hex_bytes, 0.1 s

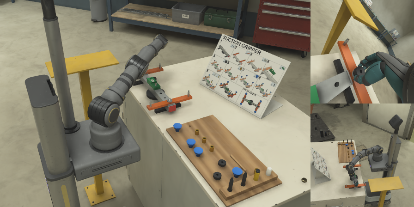R -63 904 1629, 0 100 0, -80 0 60, 23, tips 13 22 104, 20 57 105, 5 57 105. Base. Camera 1885, 0 57 82, 100 -1 0

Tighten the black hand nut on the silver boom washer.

800800800800800800E7D800800800800800800800800800800800800
